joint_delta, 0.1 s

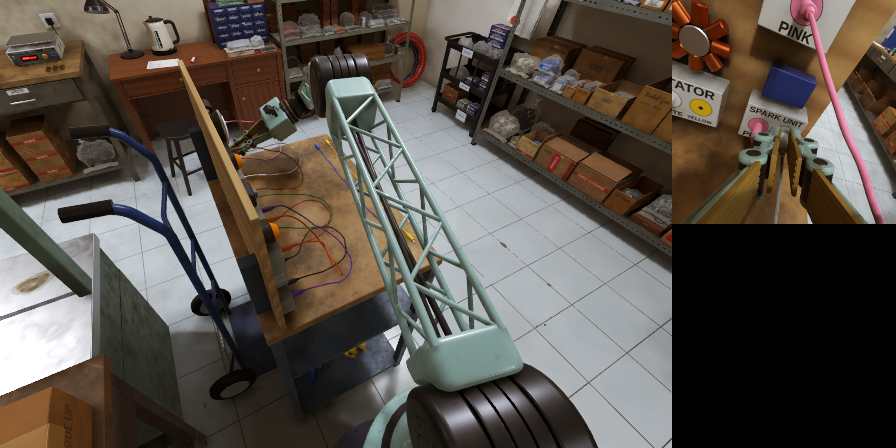R joints 13 76 46 64 78 43, 1117 50 924, 15 87 -47, 97 -3 26, 10. Torso joints 155. Camera 51 173 1585, 61 -31 -73, -46 -89 0

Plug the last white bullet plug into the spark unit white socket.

R495500503505498497490
